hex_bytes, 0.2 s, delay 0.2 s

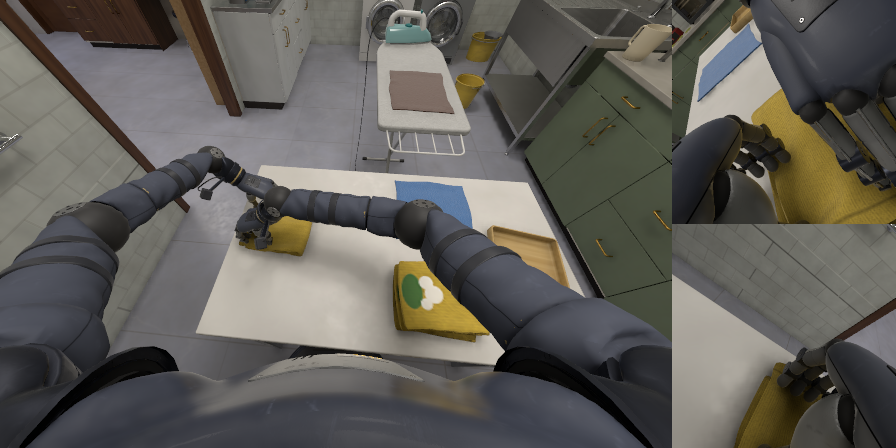R -240 605 330, -2 100 0, -99 -2 16, 55, tips 15 11 124, 21 82 125, 4 82 125, -13 82 121, -28 85 109. L -220 604 446, 11 99 -1, -98 11 16, 56, tips 15 -12 124, 21 -82 125, 4 -82 125, -13 -83 122, -28 -85 109. Base. Head 0 57. Camera 631, 0 84 54, 100 0 0

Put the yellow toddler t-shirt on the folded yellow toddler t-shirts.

80080180E8008008006BB8008008008008008008008008008008008008008008008018058107CA8128026B980080080080080080080D802800800800800800800800800800800800800
